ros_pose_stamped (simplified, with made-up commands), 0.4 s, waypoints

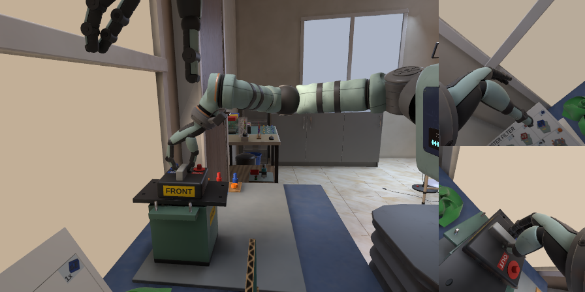R 607 -83 227, 0 0 -100, 100 7 0, 11, tips 13 28 103, 19 51 105, 5 52 104. L 538 240 445, 34 0 -94, -94 0 -34, 81, tips 13 10 103, 18 -89 104, 3 -90 105. Base. Camera 426 501 413, 15 -96 -22, -99 -15 -4
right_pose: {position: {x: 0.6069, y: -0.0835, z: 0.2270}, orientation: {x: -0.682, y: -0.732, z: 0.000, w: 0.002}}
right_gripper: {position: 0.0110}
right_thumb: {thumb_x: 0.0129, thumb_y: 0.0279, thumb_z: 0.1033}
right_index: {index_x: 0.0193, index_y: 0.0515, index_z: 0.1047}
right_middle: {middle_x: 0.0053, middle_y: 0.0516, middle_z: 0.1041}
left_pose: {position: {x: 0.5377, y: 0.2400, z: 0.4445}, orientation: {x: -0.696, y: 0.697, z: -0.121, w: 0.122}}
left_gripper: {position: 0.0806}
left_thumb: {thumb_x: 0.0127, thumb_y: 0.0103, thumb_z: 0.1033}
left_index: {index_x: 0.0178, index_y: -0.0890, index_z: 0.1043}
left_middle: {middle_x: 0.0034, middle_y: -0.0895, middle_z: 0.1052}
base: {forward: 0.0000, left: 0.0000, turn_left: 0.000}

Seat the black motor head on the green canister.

right_pose: {position: {x: 0.6073, y: -0.0838, z: 0.2320}, orientation: {x: -0.682, y: -0.732, z: 0.000, w: 0.002}}
right_gripper: {position: 0.0000}
right_thumb: {thumb_x: 0.0157, thumb_y: 0.0515, thumb_z: 0.0921}
right_index: {index_x: 0.0173, index_y: 0.0375, index_z: 0.0997}
right_middle: {middle_x: 0.0043, middle_y: 0.0395, middle_z: 0.0992}
left_pose: {position: {x: 0.5375, y: 0.2400, z: 0.4447}, orientation: {x: -0.696, y: 0.697, z: -0.122, w: 0.122}}
base: {forward: 0.0002, left: 0.0000, turn_left: 0.000}
